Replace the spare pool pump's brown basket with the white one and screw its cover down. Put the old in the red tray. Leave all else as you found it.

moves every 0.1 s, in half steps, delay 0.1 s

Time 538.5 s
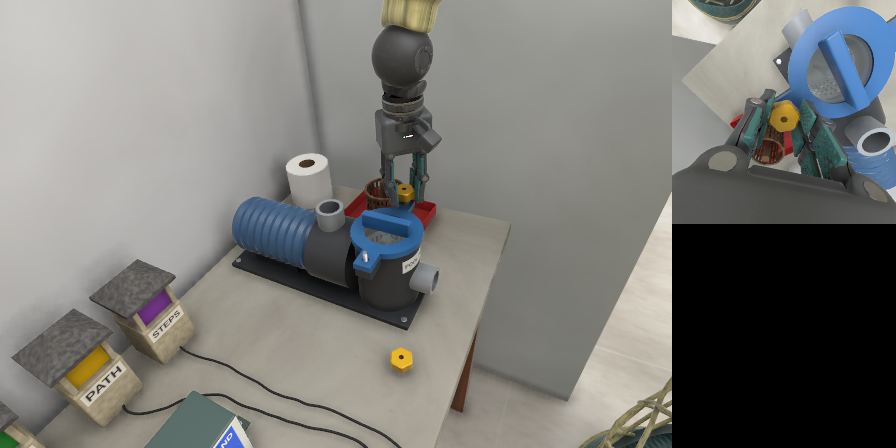C538 R519601399501600499400501495033e552429417

R503500499502610501500
R501500498502610501500
R501500498503610499500
R501500498503610499500
R501500498503610499500
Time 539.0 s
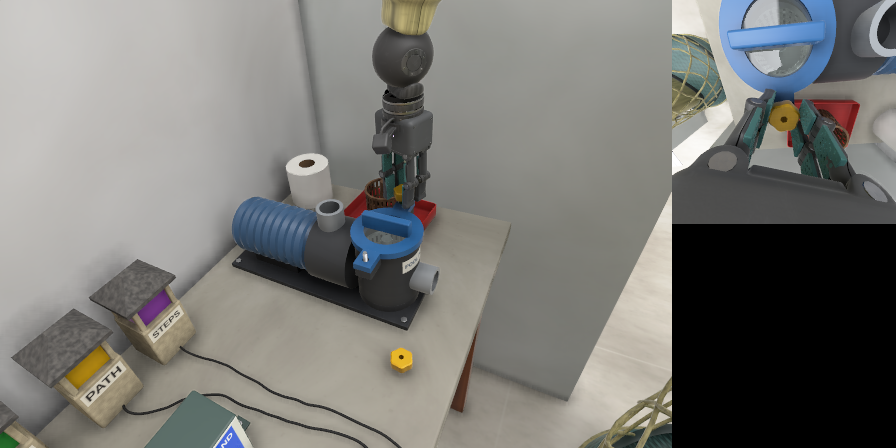C538 R519601399500600499446501584033e547427402

R501500498503608499500
R501500498503608499500
R501500498503610499500
R501500498501610498500
R501500498501608498500
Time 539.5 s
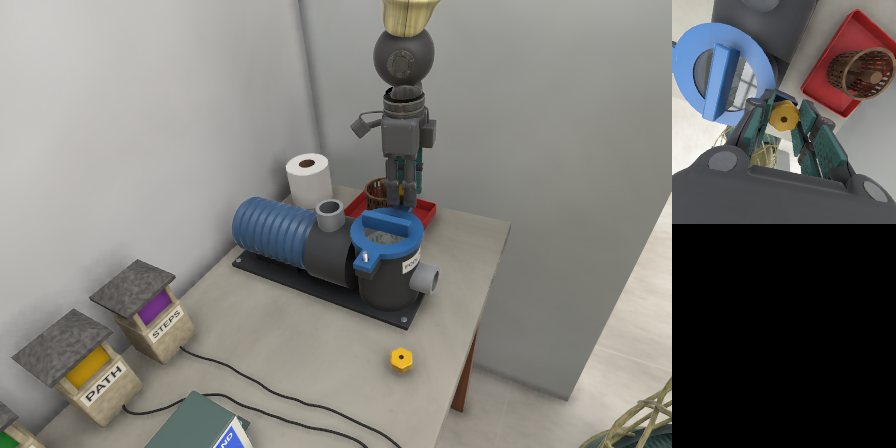C538 R519602399500600499545501589033e544426394

R501500498501608498500
R501500498501610498500
R501500498501608498500
R501500498501608498500
R501500498499610497500
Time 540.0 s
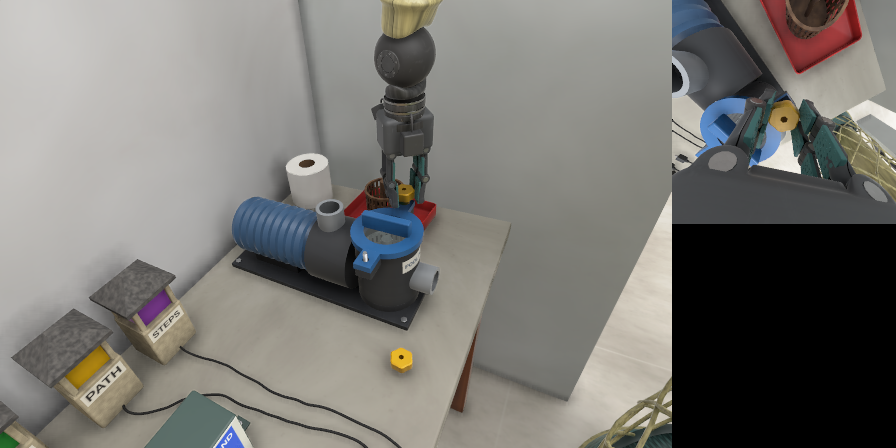C538 R519602399499600499600501506033e541426386

R501500498499610497500
R503500499499608497500
R501500498499608497500
R503500499499608497500e480514429
R501500498499610497500
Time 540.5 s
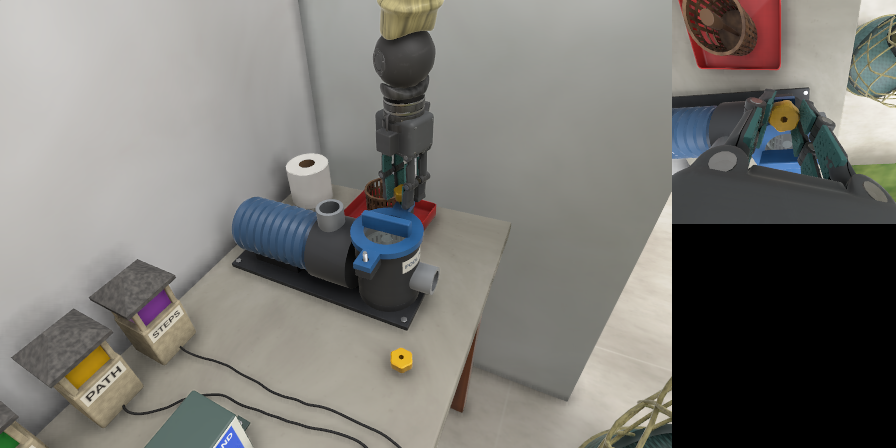C538 R519602399499600500556500417033e538428374

R503500499499610497500
R501500498498610499500
R501500498498608499500
R503500499498602499500
R502500497498586499500
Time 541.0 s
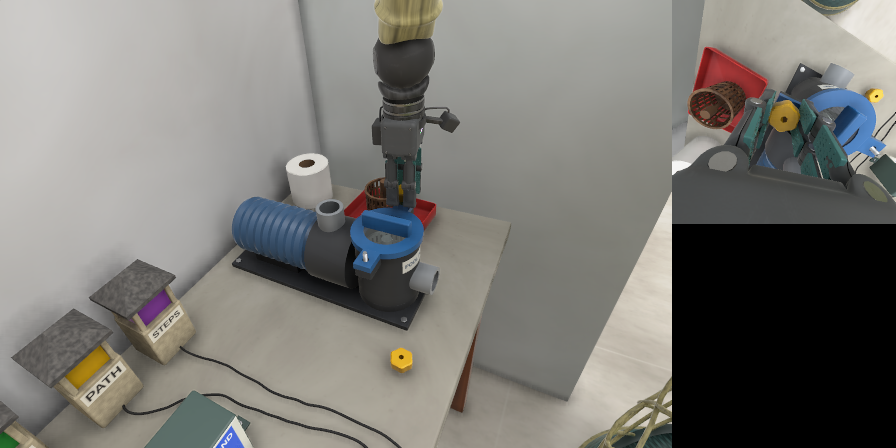C538 R519602399500600500457500410033e533434352

R502500497498562499500
R502498497498532499500
hold
hold
R502498497498500499518
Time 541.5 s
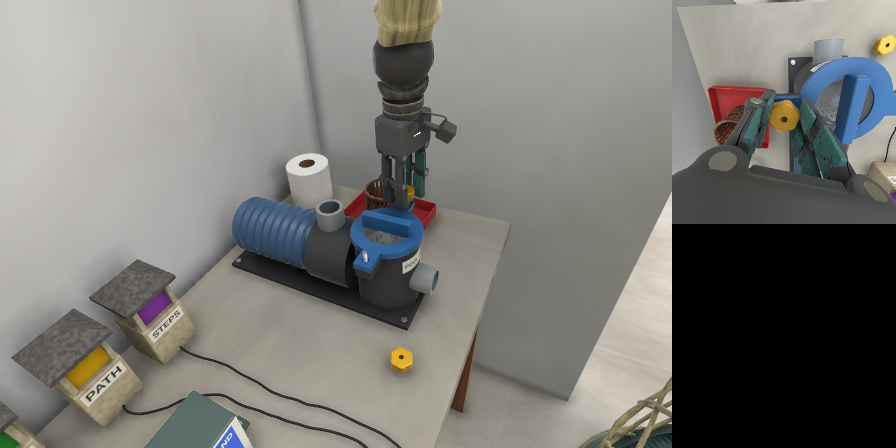C538 R519602399500600500426500433033e531438343

hold
hold
hold
R502500501
R501502503500484500500
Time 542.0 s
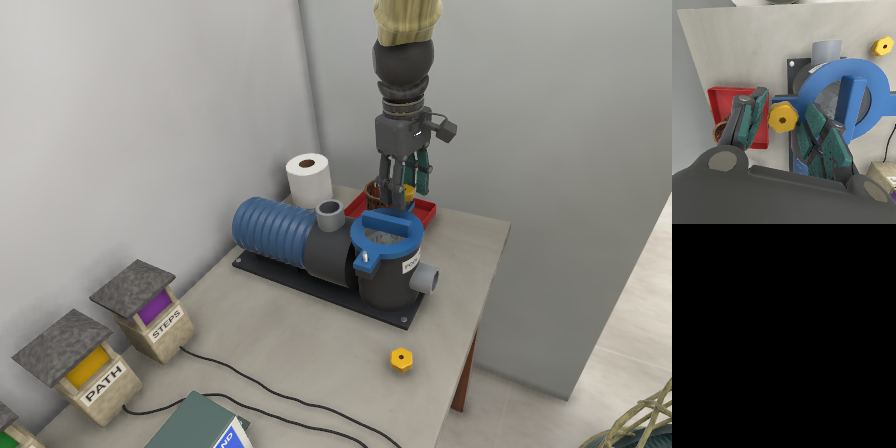C538 R519602399501600500426500433051e531438343

R500500500500460500500
R501498498499432502500
R501498498499406502500
R502500501500394500500
R500500500498392499500
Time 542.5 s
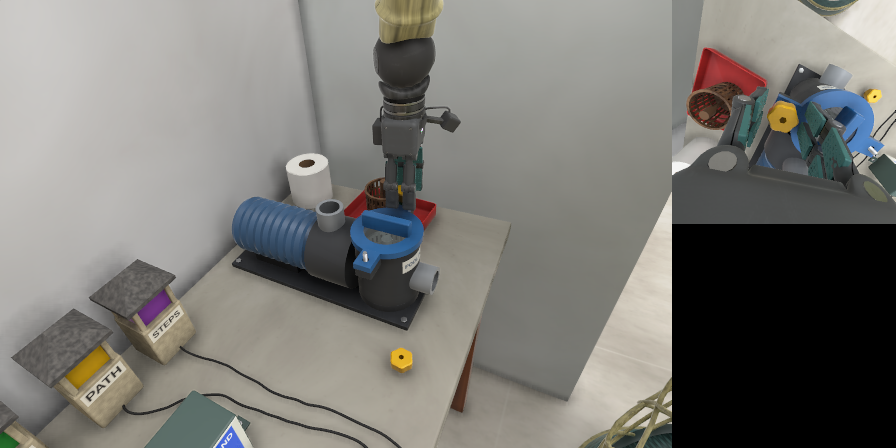C538 R519602399500600500476500403051e533433353

R498500499498390499500
R500498500500390500500
R503498499500392500500
R501498498499390502500
R501500498499390502500
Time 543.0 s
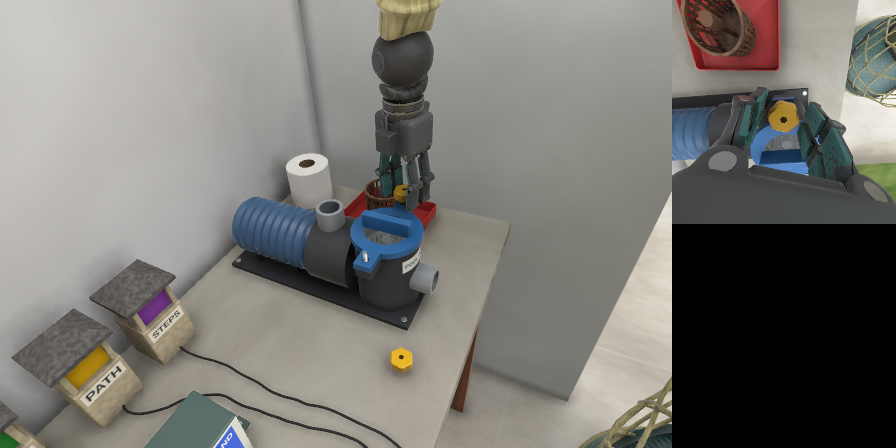C538 R519602399500600500571499430051e537428372

R500500500500392500500
R500500500498392499500
R501498498500392500500
R503498499500392500500
R501498498500390500500
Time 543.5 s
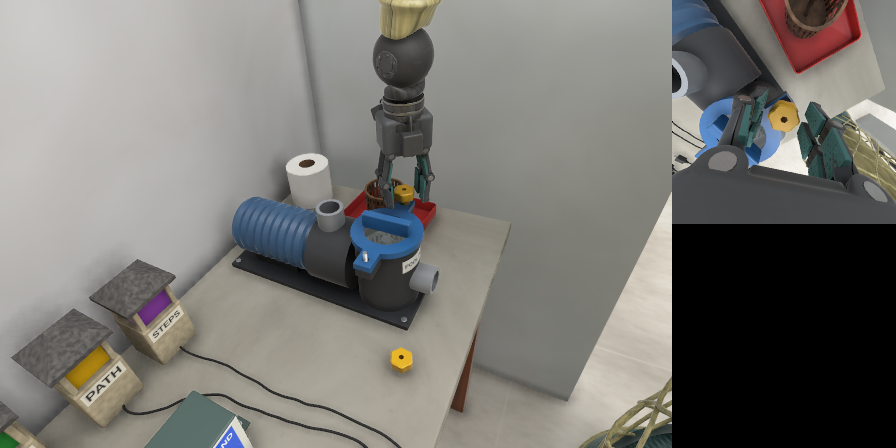C538 R519602399500600499596500527051e541426385

R500500500500392500500
R500500500500392500500
R500498500500390500500
R501498498500392500500
R501498498500392500500
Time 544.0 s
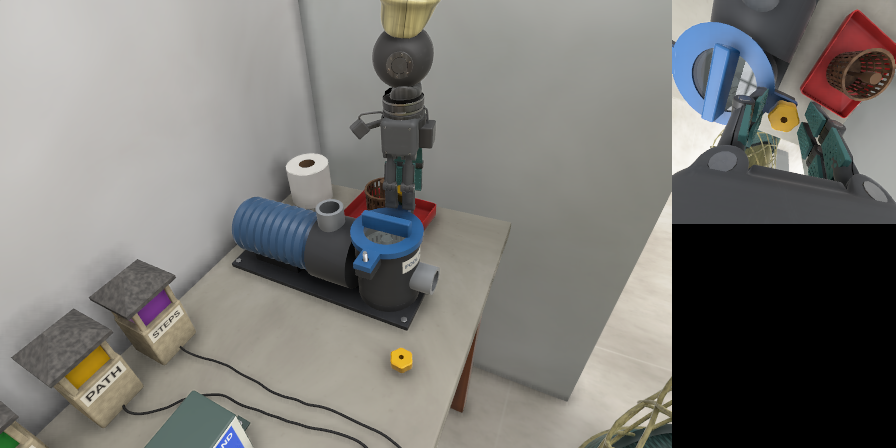C538 R519602399500600500515500599051e544426394

R501500498500392500500
R500500500500392500500
R502498501500392500500
R502498501500390500500
R500500500500392500500
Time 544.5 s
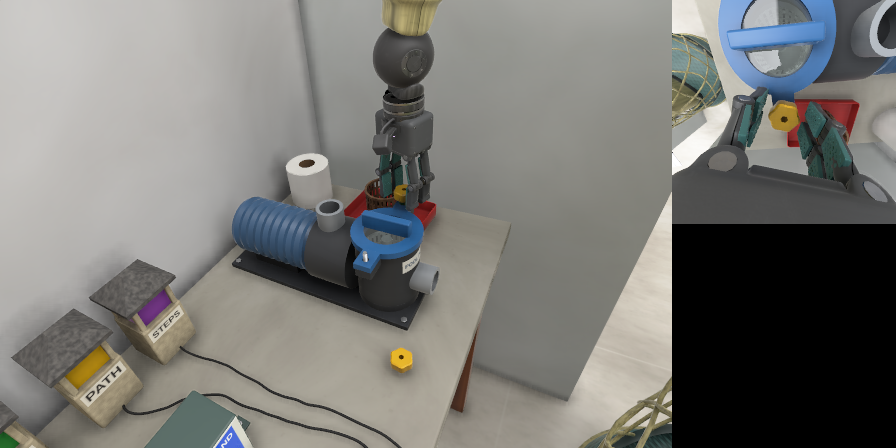C538 R519602399500600500430500571051e546426401

R500500500500392500500
R501500498500392500500
R501498498500390500500
R500498500500390500500
R500500500500404500500
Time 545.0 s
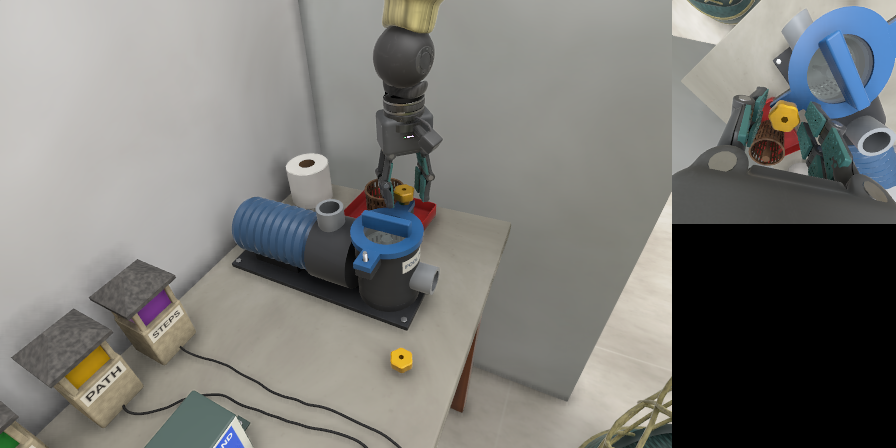C538 R519601399500600500403500475051e551429414

R500500500500426500500e527522563
R499500497500456500500
R499498497500482500500
hold
R501498498500500500460
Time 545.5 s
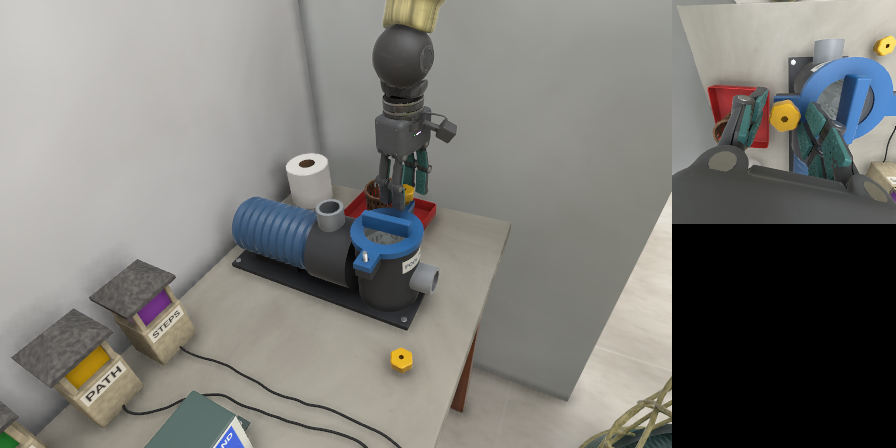C538 R519601399500600500426500432051e556433427

R503500499500502500460
R502500501500502500460
R500500500500500500466
hold
R500500500500516500500
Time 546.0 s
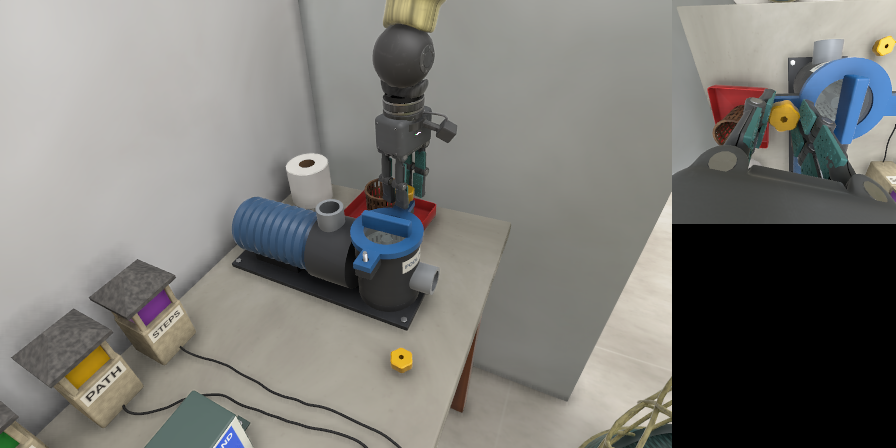C538 R519601399500600500426500433033e557433427

R500500500500540500500
R500500500500568500500
R501500498500594500500
R501500498500606500500
R503500499500610500500
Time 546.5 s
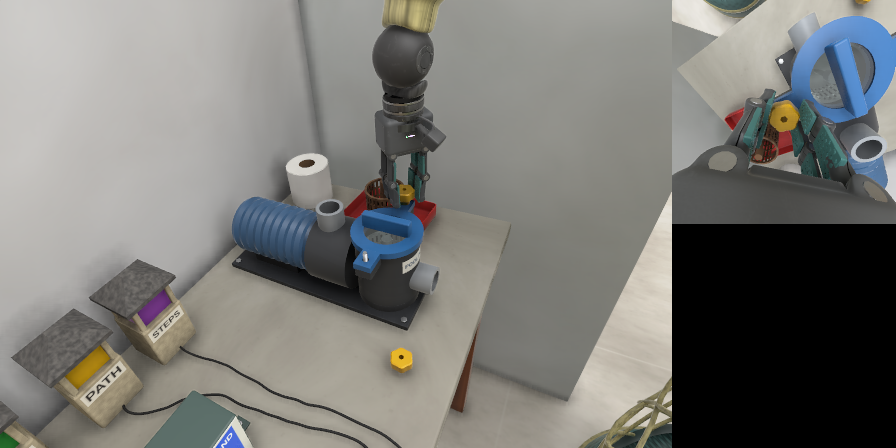C538 R519601399500600499400500495033e551429414

R503500499500610500500
R503500499501610498500
R503500499501610498500
R501500498501610498500
R501500498501610498500
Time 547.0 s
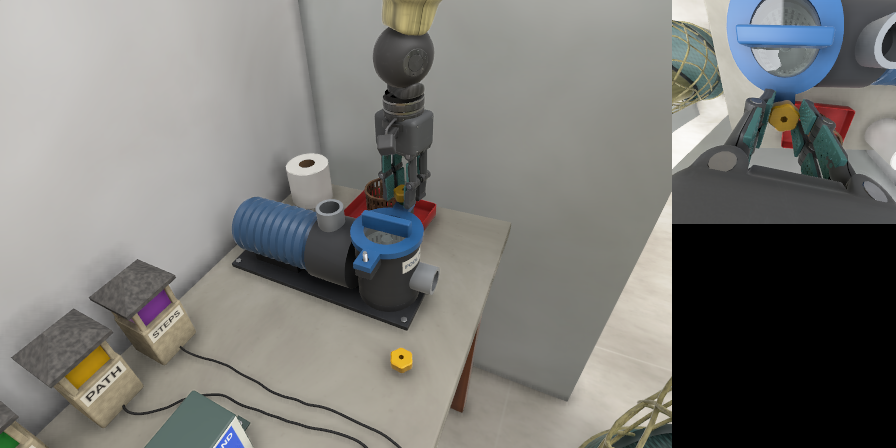C538 R519602399500600499437501578033e547427403

R501500498501608498500
R501500498501608498500
R501500498501608498500
R501500498501608498500
R501500498501610498500
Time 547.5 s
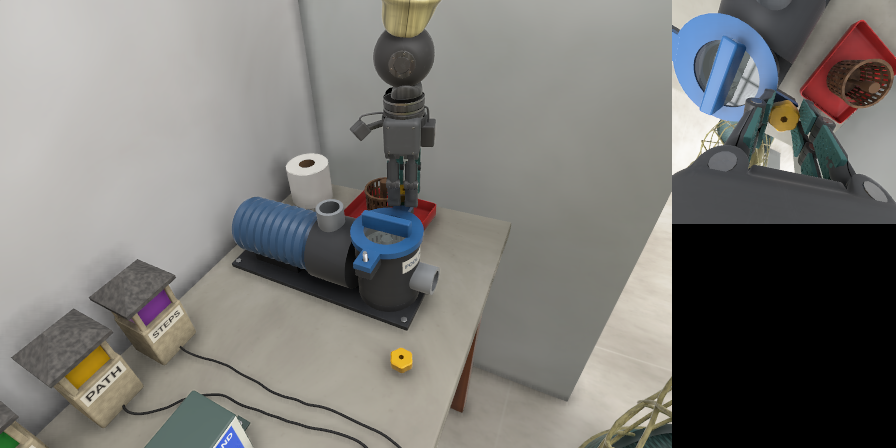C538 R519602399500600499535501594033e544426394

R501500498501610498500
R501500498501610498500
R501500498501608498500
R501500498501608498500
R501500498499608497500
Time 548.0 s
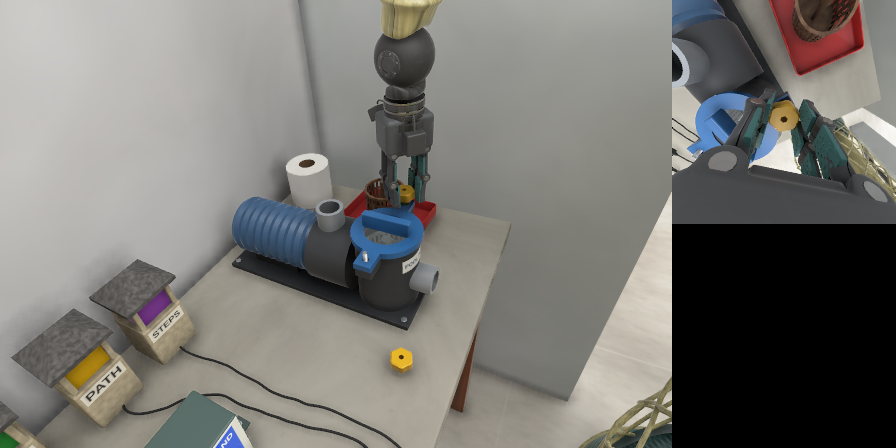C538 R519602399499600500599501516033e541426386

R501500498499608497500
R501500498499608497500
R501500498499610497500
R501500498499610497500
R501500498499608497500e482516430
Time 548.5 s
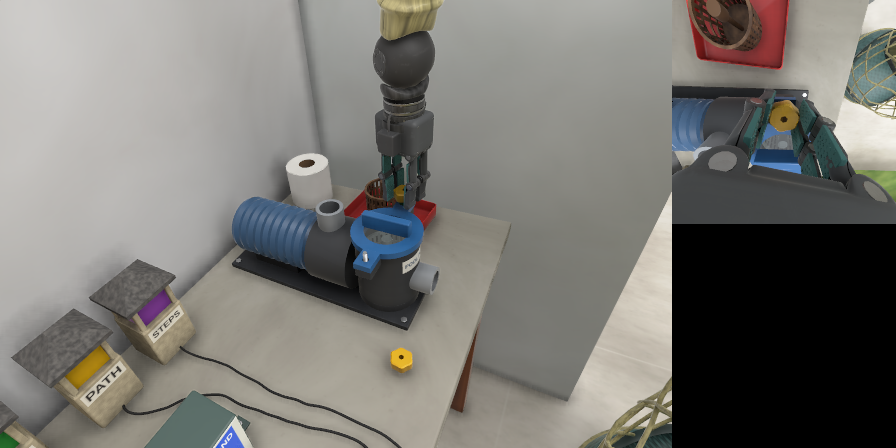C538 R519602399500600500564500423033e538428375

R501500498499608497500
R501500498498610499500
R501500498498610499500
R501500498498608499500
R501500498498596499500
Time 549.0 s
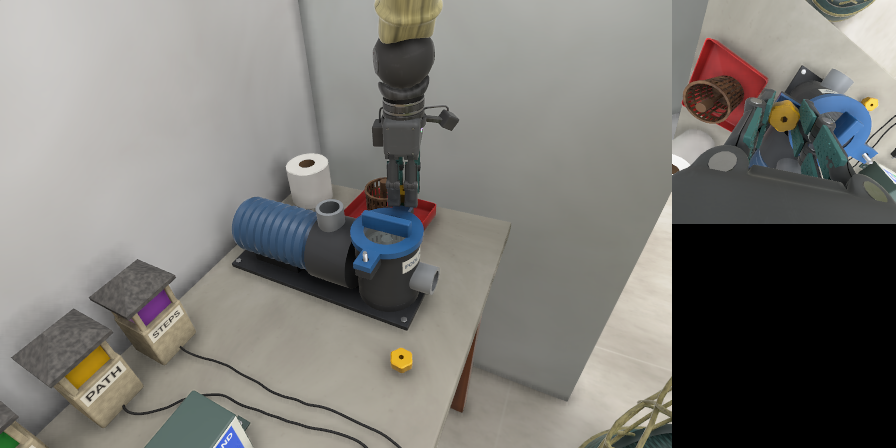C538 R519602399500600500465500406033e534433355

R501500498498574499500
R501500498498546499500
hold
R501500498498504499500
hold
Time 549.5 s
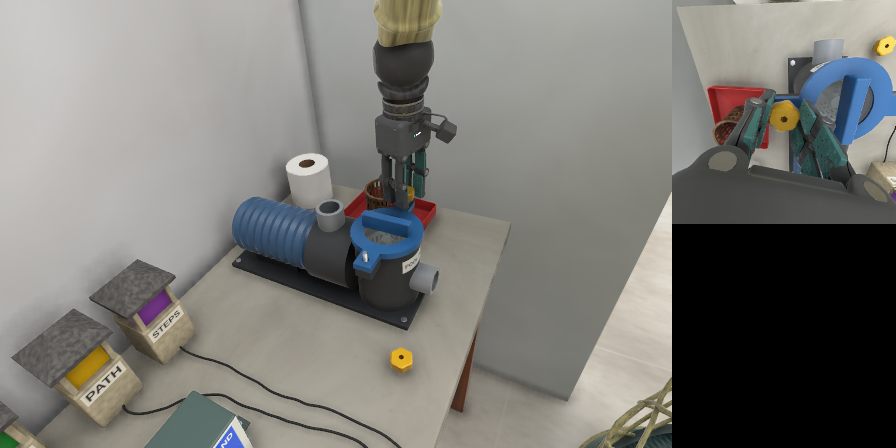C538 R519602399500600500426500433033e531438344

R501500498498498499518
hold
hold
R503500499500500500500
hold
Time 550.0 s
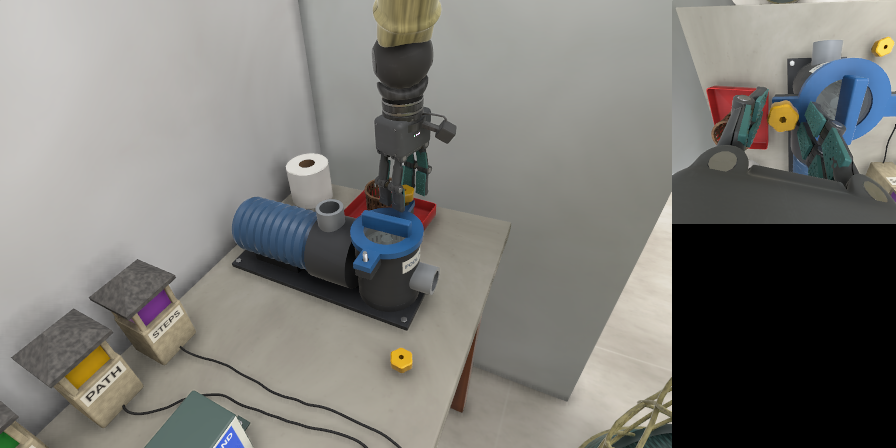C538 R519602399500600500426500433051e531438344

R501498498500478500500e502496508
R500498500500442500500
R500500500500414500500e507478549
R500500500500398500500
R500500500498392499500
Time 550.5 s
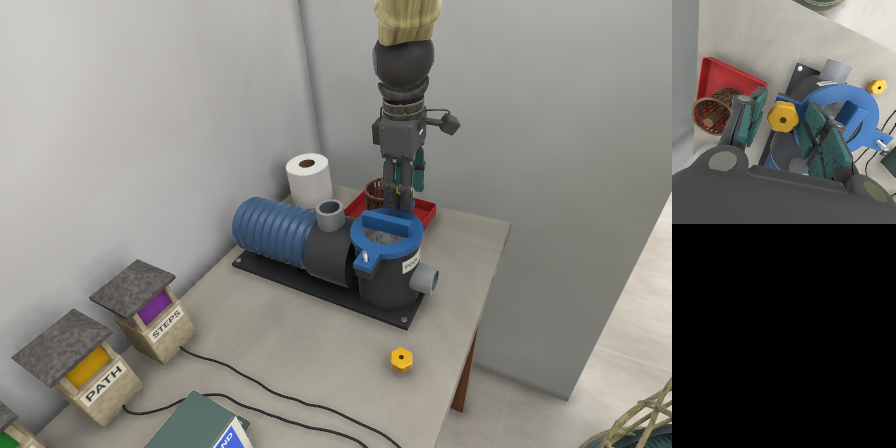C538 R519602399500600500465500406051e532435350

R500498500497392501500
R501498498499390502500
R502498501500390500500
R502500501500390500500
R499500497500392500500
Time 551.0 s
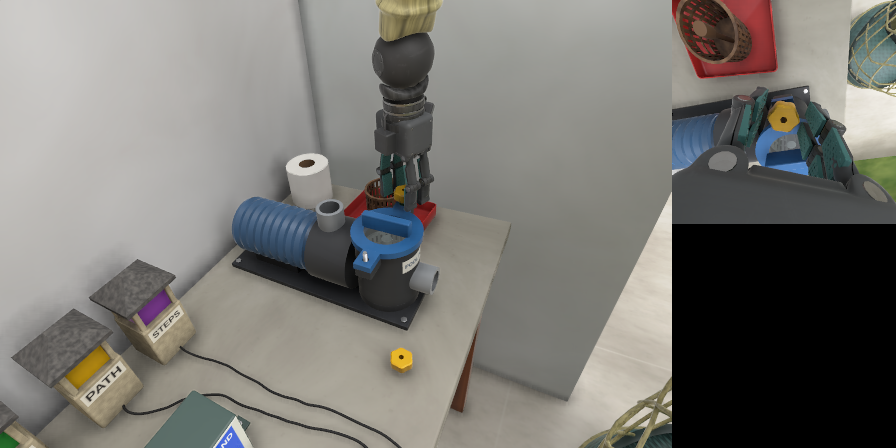C538 R519602399500600500564500423051e537429370

R501498498498392499500
R500498500498392499500
R501500498500392500500
R501500498500390500500
R500498500500390500500
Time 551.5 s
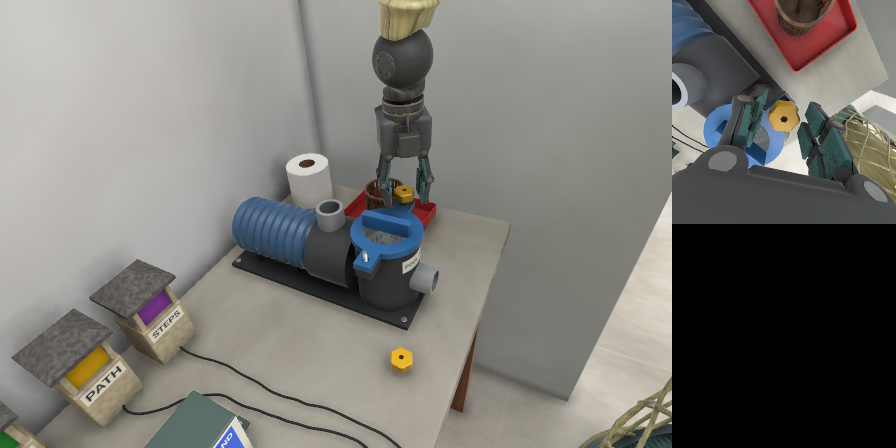C538 R519602399500600500599500516051e540427383

R500498500500392500500
R503500499498392499500
R503500499498392499500
R500498500500392500500
R500498500500392500500
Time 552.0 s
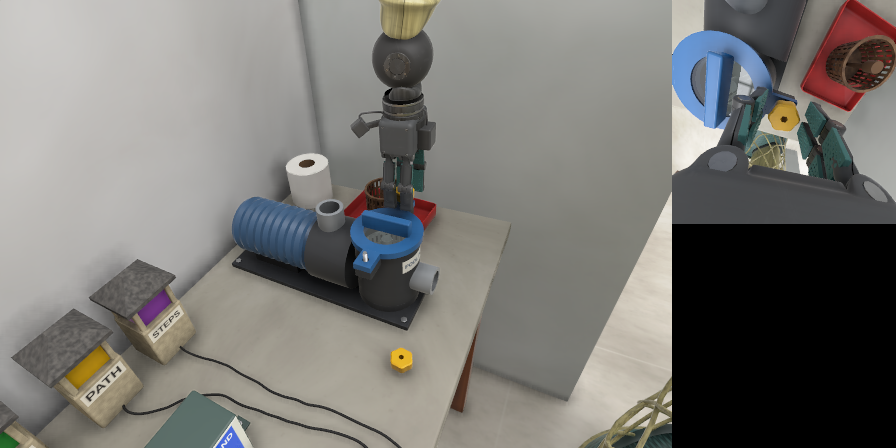C538 R519602399501600499536500593051e543426392

R501498498500390500500
R501500498500390500500
R501500498498392499500
R500498500498392499500
R502498501499398502500
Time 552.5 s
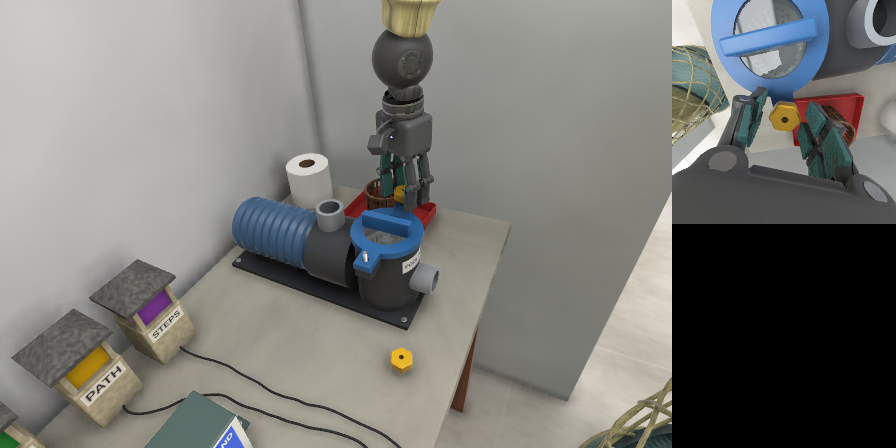C538 R519602399501600499437501578051e545427399

R502500501500408500500
R501500498500438500500
R499498497500474500500
hold
R500500500500500500460
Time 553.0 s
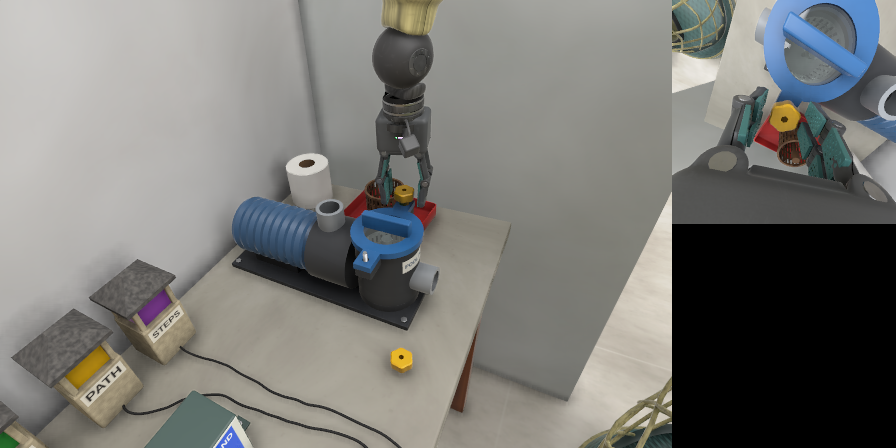C538 R519602399501600500405501530051e548427407

R500500500500502500460
R500498500500502500460
R501498498500500500466
hold
R501498498500518500500
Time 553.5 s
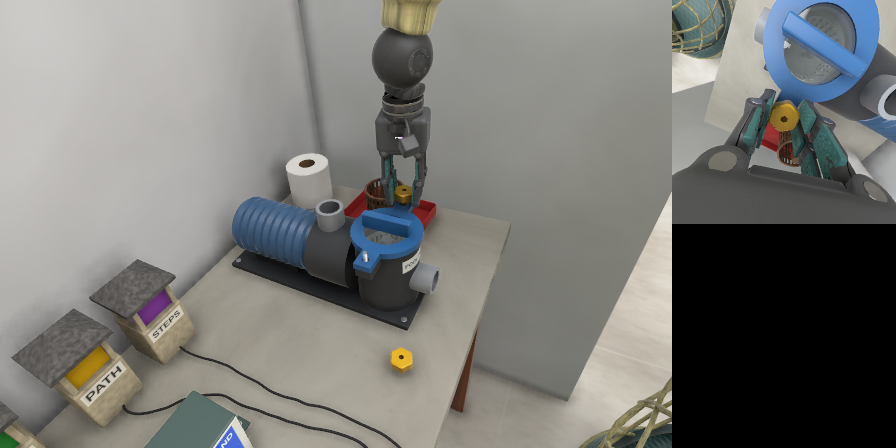C538 R519602399501600500405501530033e548428407

R501498498500548500500
R501498498500576500500
R501498498502596501500
R501498498502606501500
R501498498502610501500
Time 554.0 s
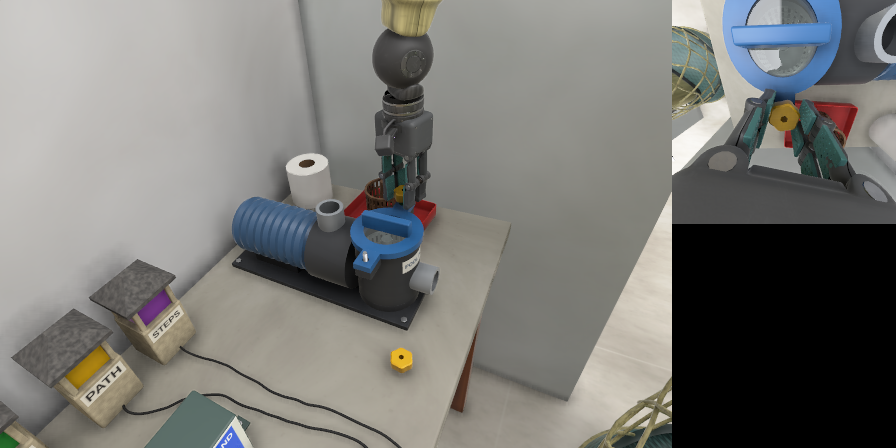C538 R519602399501600499441501581033e546427401

R501498498503610499500
R501498498503608499500
R501498498503608499500
R501498498503608499500
R501498498503610499500
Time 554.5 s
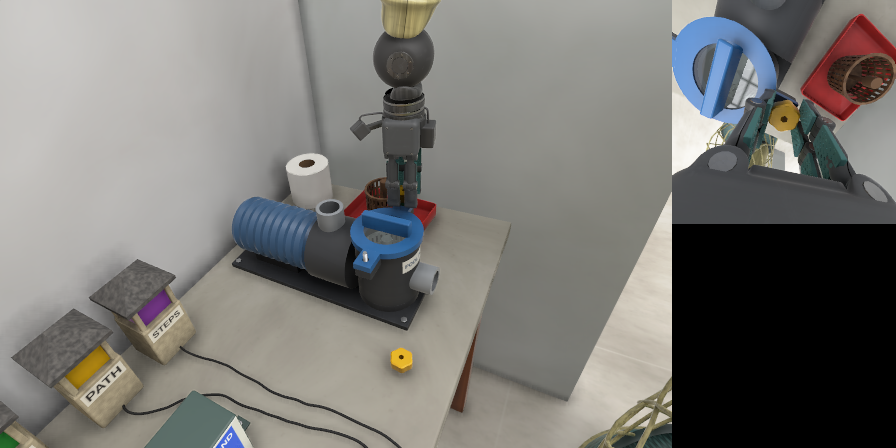C538 R519602399500600499540501592033e543426394

R501498498501608498500
R500498500501598498500
R500498500502582497500
R501498498502574497500
R501498498501574498500
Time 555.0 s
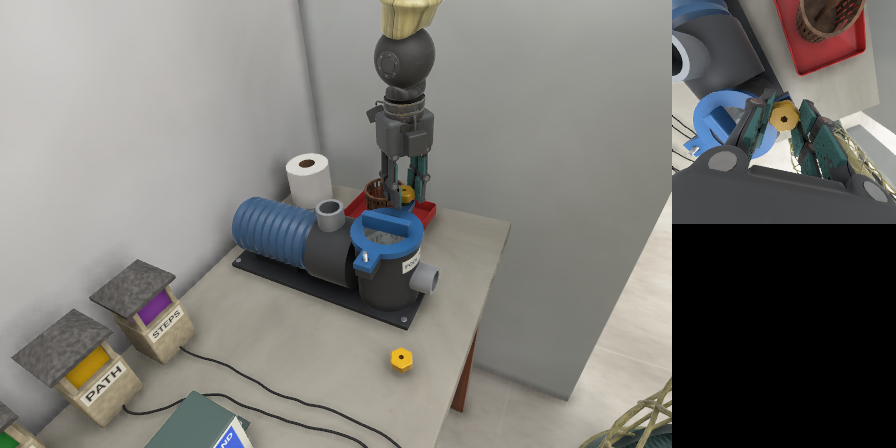C538 R519602399499600499597501524033e541427387

R501498498501574498500
R503498499500574496500
R503498499499576497500
R501498498499576497500
R503498499499574497500
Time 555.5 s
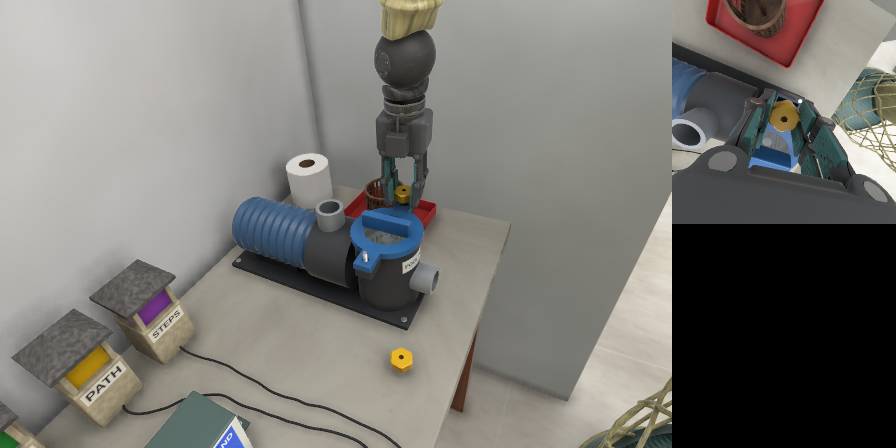C538 R519602399499600500585501447033e539427379

R501498498499576497500
R501498498499576497500
R501498498499576497500
R501498498499576497500
R503498499499576497500e484520431
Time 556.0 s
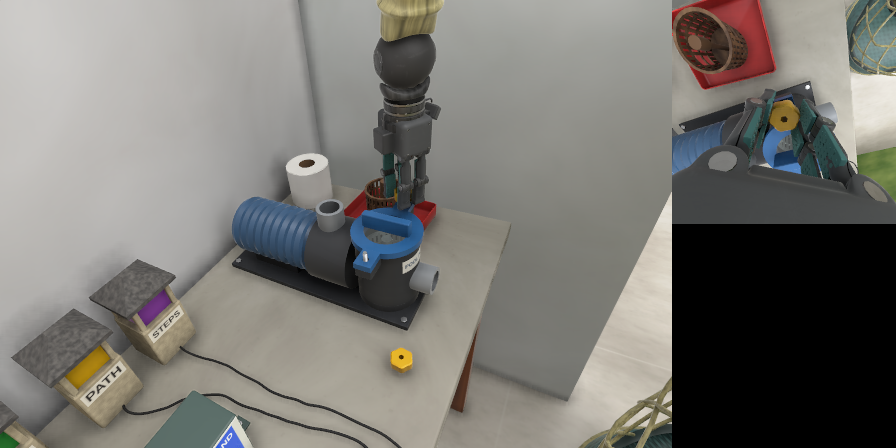C538 R519602399499600500537500407033e536429369

R503498499499566497500
R501498498499546497500
R501498498500484500500
hold
hold
